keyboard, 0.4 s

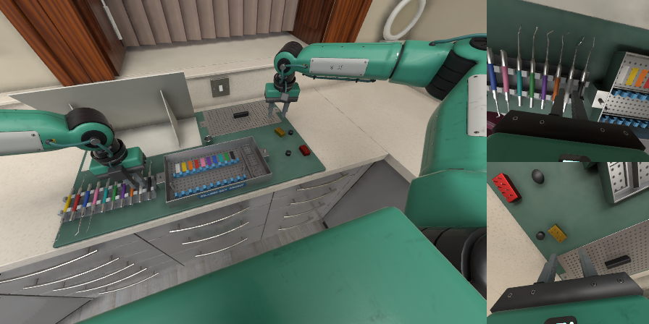R 132 409 578, -1 99 12, -100 0 -5, 42. L -319 447 284, 1 100 0, 95 -1 31, 15. Base. Camera 501, 0 77 63, 100 0 0

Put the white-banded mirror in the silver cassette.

R> a1 s1 L> a1 f13 w1
